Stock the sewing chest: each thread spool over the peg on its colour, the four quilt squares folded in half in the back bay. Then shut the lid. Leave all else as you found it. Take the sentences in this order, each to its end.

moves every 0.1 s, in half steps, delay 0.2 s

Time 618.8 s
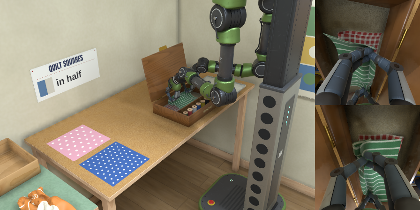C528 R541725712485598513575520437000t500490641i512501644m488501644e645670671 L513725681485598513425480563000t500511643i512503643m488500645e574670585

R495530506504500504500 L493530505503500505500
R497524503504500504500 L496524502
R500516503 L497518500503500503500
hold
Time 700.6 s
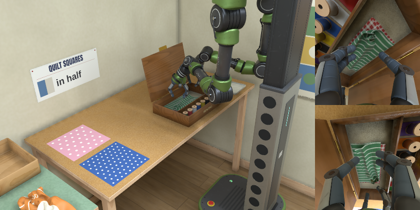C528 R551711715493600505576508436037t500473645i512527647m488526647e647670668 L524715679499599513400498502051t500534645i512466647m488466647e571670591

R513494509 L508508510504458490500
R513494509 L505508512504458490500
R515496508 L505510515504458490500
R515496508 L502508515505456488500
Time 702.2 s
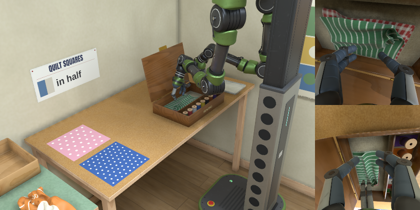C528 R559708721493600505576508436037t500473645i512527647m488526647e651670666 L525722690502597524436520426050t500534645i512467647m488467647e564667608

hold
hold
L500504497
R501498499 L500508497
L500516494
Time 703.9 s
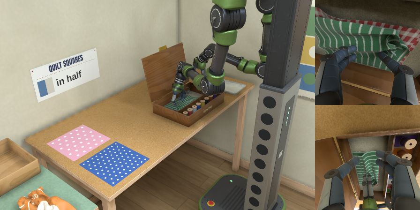C528 R559708721493600505576508436037t500473645i512527647m488526647e651670666 L524732689502597525437521425050t500534645i512467647m488467647e564667608

hold
L501504499t500501500
hold
L497504500
L494504500t500502501
L489504503
L483504504
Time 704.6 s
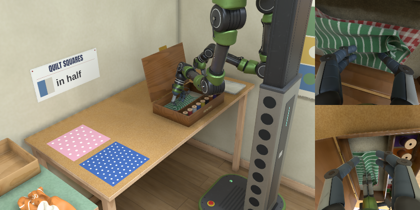C528 R559708721493600505576509436037t500473645i512527647m488526647e651670666 L524733689502597524437520425049t500533645i512467647m488467647e564667608

L481504507t500503501
L478504507
L478504507t500504501
L479504505
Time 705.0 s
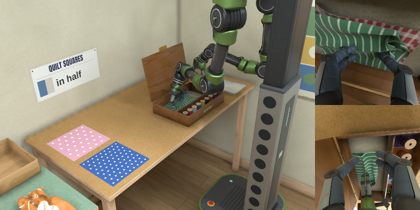C528 R559708721493600505576509436037t500473645i512527647m488526647e651670666 L522733690502597524437520425048t500532645i512467647m488467647e563666610

L479504505t500505501
L479504505
L478504507t500506501
L478504507
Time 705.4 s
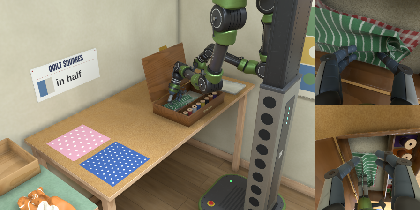C528 R559708721493600505576509436037t500473645i512527647m488526647e651670666 L519733691502597524437520425048t500532645i512467647m488467647e562666612

L482504505
L486504504t500506501
L490504502
hold
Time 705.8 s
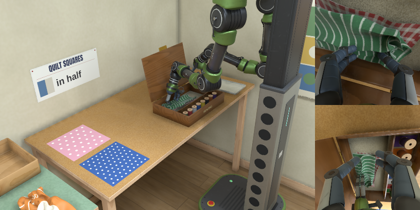C528 R559708721493600505576509436037t500473645i512527647m488526647e651670666 L515733692502597524437520425049t500533645i512467647m488467647e560665614

Lt500506501
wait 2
L503504497
L507504495
L512506492
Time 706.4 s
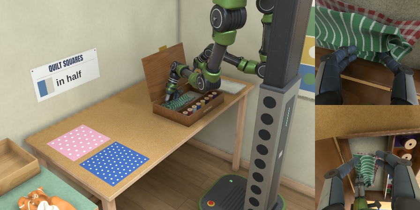C528 R559708721493600505576509436037t500473645i512527647m488526647e651670666 L515733693502597524437520425050t500534646i512467647m488467647e560665614

L518506489
L523506486t500504501
L526506486t500503501
L526506486
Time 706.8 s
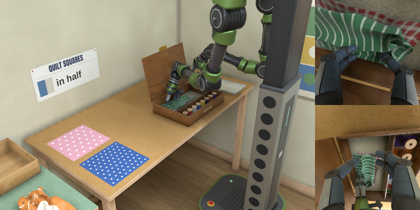C528 R559708721493600505576508436037t500473645i512527647m488526647e651670666 L516733692502597524437520425052t500536646i512467647m488467647e560665613

L526506486t500501500i500501500m500501500
L525506487t500494498i500504499m500504499
L526506489t500489498i500508499m500508499
L526506489t500488498i500509499m500509499
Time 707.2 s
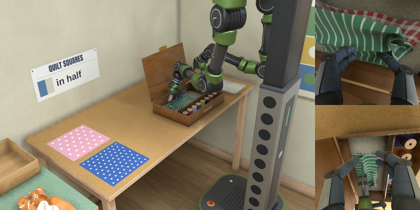C528 R559708721493600505576509436037t500473645i512527647m488526647e651670666 L520733691501597524436520425052t500537646i512468647m488467647e562666611

L526502489t500493499i500506499m500506499
L522500490t500497500i500504500m500504500
L516500491
Lt500510502i500491501m500491501
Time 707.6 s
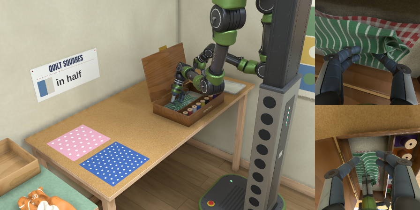C528 R559708721493600505576508436037t500473645i512527647m488526647e651670666 L523734689502597525437520425032t500525644i512476645m488475645e564667608

L505500497t500512502i500490501
Lt500513502
Lt500511501
Lt500510501
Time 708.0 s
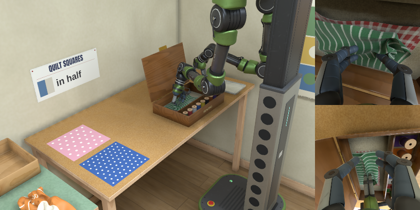C528 R559708721493600505576508436037t500473645i512527647m488526647e651670666 L525733689502597525437521425044t500530645i512469647m488469646e565667607

hold
hold
L500496497t500498501i500505500m500505500
L497488497t500496500
L496476499t500495500i500505500
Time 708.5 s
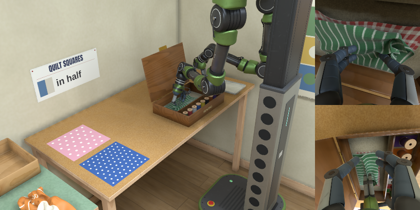C528 R559708721493600505576508436037t500473645i512527647m488526647e651670666 L525733689502597524437520425050t500535645i512468647m488468646e565667607

L494464500500500500500t500495500i500505500m500505500
L493460499497500503500t500495500i500503500
L490460496493500505500t500495499i500504499
L482464490490500508500t500483495i500513497m500512497
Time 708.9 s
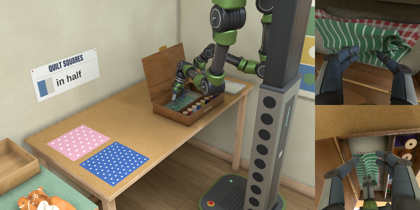C528 R559708721493600505576508436037t500473645i512527647m488526647e651670666 L524729689502597524437520425039t500530646i512474647m488473646e564667607

L475468486486500512500t500495499i500504499m500503499
L471478479485500514500t500503501i500497501m500498501
L469484475485500514500
L470492470486500512500
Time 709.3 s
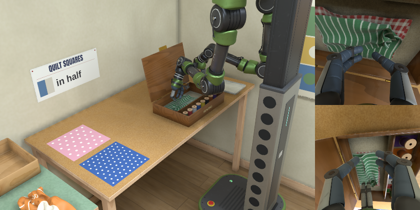C528 R559708721493600505576508436037t500473645i512527647m488526647e651670666 L521724687498598519436513424022t500520643i512481645m488480645e564667609

L473494467488500511500
L476498470489500509500
L483498474
L489500482
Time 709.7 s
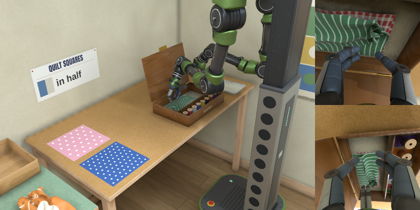C528 R559708721493600505576508436037t500473645i512527647m488526647e651670666 L516723683491599512435503424034t500526645i512475647m488475647e563667609

hold
L498498496499500501500
hold
hold
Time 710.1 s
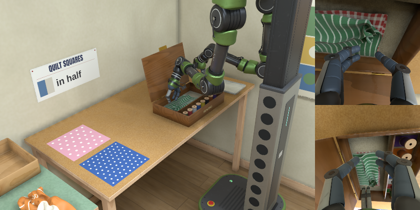C528 R559708721493600505576508436037t500473645i512527647m488526647e651670666 L514723680490599509435500424034t500526645i512475647m488475647e563667608

hold
L503502494t500496500i500505500m500505500
L505506491499500499500
L508514485497500497500t500496500i500505500
L509518481497500495500i500502499m500503499
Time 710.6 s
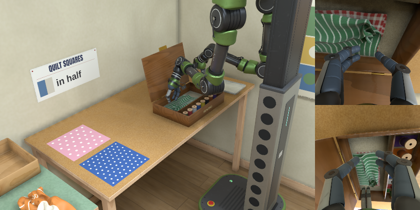C528 R559708721493600505576508436037t500473645i512527647m488526647e651670666 L514723680489599509435500424032t500526645i512476647m488476647e563667608

L509522481497500495500t500489496i500509497m500509497
L509524484497500495500t500498499i500502499m500503499
L507526490496500496500t500492497i500507498m500507498
L504526493t500504503i500496502m500496502
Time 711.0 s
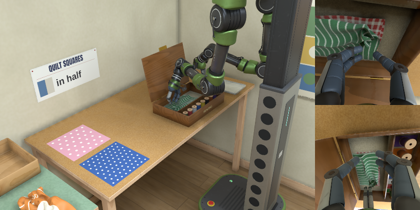C528 R559708721493600505576508436037t500473645i512527647m488526647e651670666 L515725678491599507435500424020t500520644i512482646m488482646e564667607

L503526497
L503528497
L503524497t500502500
L503522497m500499500
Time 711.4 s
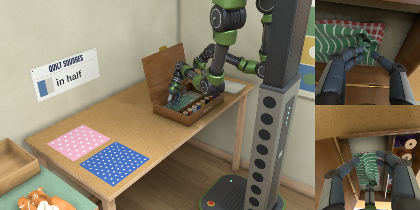C528 R559708721493600505576508436037t500473645i512527647m488526647e651670666 L516730676493600505435500424020t500519646i512482646m488482647e564667607

hold
hold
hold
Li500498500
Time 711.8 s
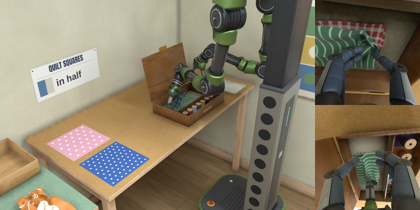C528 R559708721493600505576508436037t500473645i512527647m488526647e651670666 L516733676493600505435500424022t500520645i512481646m488481647e564667607

hold
hold
hold
L499500501499500499500t500497501i500503501m500505500
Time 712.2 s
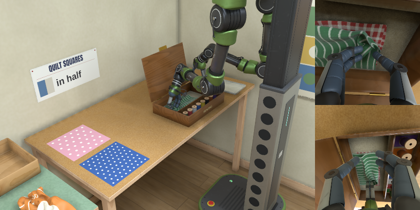C528 R559708721493600505576508436037t500473645i512527647m488526647e651670666 L516734676493600505435500424022t500520645i512481646m488481647e564667607

L499502501t500496501i500504501
L499502504498500496500t500495500i500504500m500505500
L499502504497500495500t500494500i500505500m500506500
Lt500494500i500506500m500505500
Lt500494500m500506500
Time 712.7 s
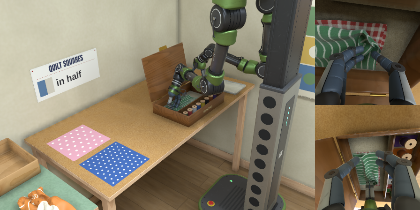C528 R559708721493600505576508436037t500473645i512527647m488526647e651670666 L516734677494600504435500424015t500517646i512484647m488485647e563667608

Lt500494500i500505500m500506500
Lt500494500i500506500m500506500
Lt500494500i500506500m500506500
Lt500494500i500506500m500506500
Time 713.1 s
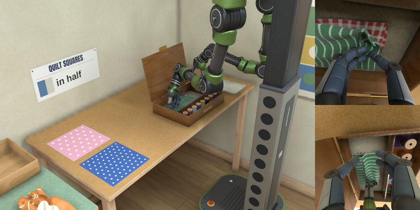C528 R559708721493600505576508436037t500473645i512527647m488526647e651670666 L516734677496600503435500424002t500510646i512489647m488492647e562666610

Lt500495499i500507499m500505499
Lt500497499i500503499m500503499
Lt500493496i500506497m500506497
Lt500490495i500508496m500508496
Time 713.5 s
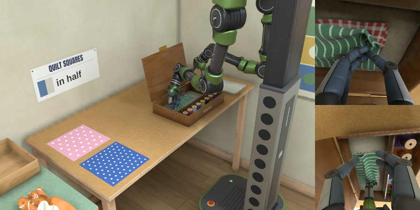C528 R559708721493600505576508436037t500473645i512527647m488526647e651670666 L516734677496600503435500424000t500505647i512494648m488496648e562666610

Lt500488495i500509496m500509496
hold
hold
Lt500491495
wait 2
L499500499
L494500500
L490500502
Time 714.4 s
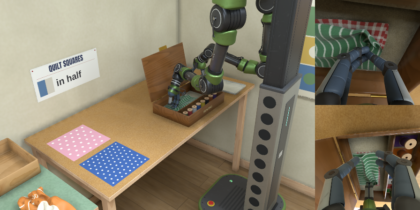C528 R559708721493600505576508436037t500473645i512527647m488526647e651670666 L516734677496600503435500424000t500503645i512496647m488497647e562666610

L486500504501500501500
L486500504
L485500505
L485498505
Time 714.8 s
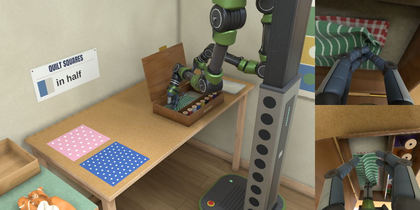C528 R559708721493600505576508436037t500473645i512527647m488526647e651670666 L514734678496600503435500424000t500503645i512496647m488497647e562666611

L483498507
L482498505500500503500
L483500504
L483500504
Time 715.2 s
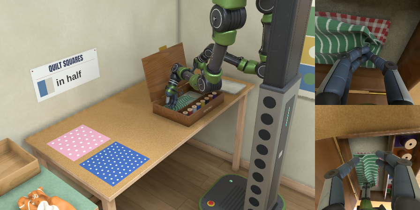C528 R559708721493600505576508436037t500473645i512527647m488526647e651670666 L512734679496600504435500424000t500503645i512496647m488497647e561665612

L485500505501500501500
L486498504
L490500502
L494500500
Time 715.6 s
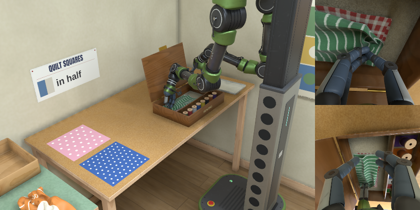C528 R559708721493600505576509436037t500473645i512527647m488526647e651670666 L509734680495600504435500424000t500503645i512496647m488497647e559665614

L497500500
hold
hold
hold
L503500497
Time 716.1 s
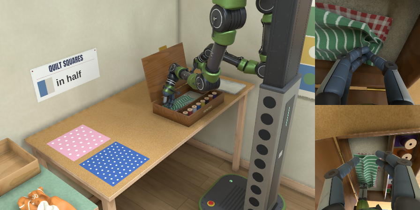C528 R559708721493600505576508436037t500473645i512527647m488526647e651670666 L508734680495600504435500424000t500503645i512496647m488497647e559664614

L507500495
L514500494
L518500492
L521500492
L522498490499500499500
L522498490
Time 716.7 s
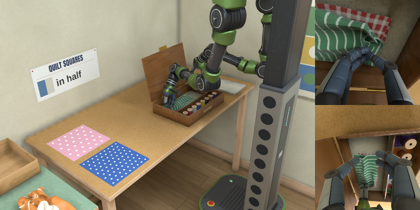C528 R559708721493600505576508436037t500473645i512527647m488526647e651670666 L510734680495600504435500424000t500503645i512496647m488497647e560665613

L522500490
L522500490
L521500492
L518498492
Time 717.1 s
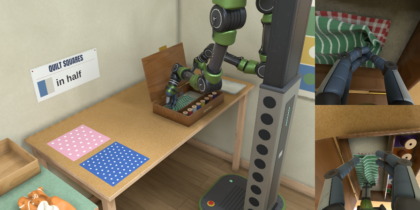C528 R559708721493600505576508436037t500473645i512527647m488526647e651670666 L513734678495600503435499424000t500503645i512496647m488497647e561666612

L514500494499500499500
L510500495
L505498497
L503494497
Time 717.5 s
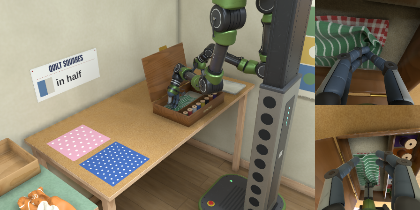C528 R559708721493600505576508436037t500473645i512527647m488526647e651670666 L515734677495600503435499424000t500503645i512496647m488497647e562666610

L501490499
L500484500
L500478500
L500474500
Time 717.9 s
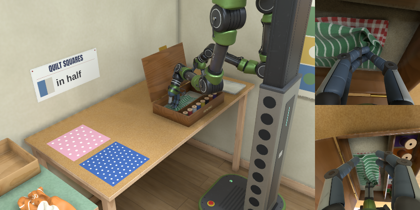C528 R559708721493600505576508436037t500473645i512527647m488526647e651670666 L516734677496600503435499424000t500503645i512496647m488497647e562666610

L499474499
L499476499
L499480499
hold
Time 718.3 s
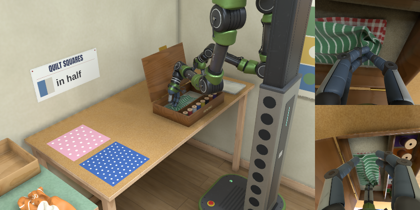C528 R559708721493600505576508436037t500473645i512527647m488526647e651670666 L516730677496600503435499424000t500503645i512496647m488497647e562666610

hold
Lt500502500i500499500m500499499
hold
Lt500502500m500499500
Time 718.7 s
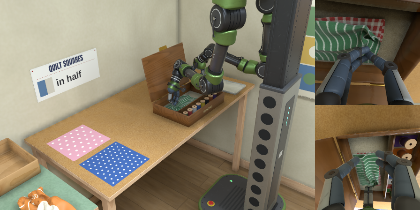C528 R559708721493600505576508436037t500473645i512527647m488526647e651670666 L516728677496600503435499424000t500503645i512496647m488497647e562666610

Lt500499499i500502499m500501499
Lt500498499m500502499
hold
Li500502499
L501498499
hold
hold
Lt500498499
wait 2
L503496500501500499500t500502500i500498500m500498500
L507492498504500498500t500514501i500486501m500486501
L511486499505500497500t500526501i500477501m500481500
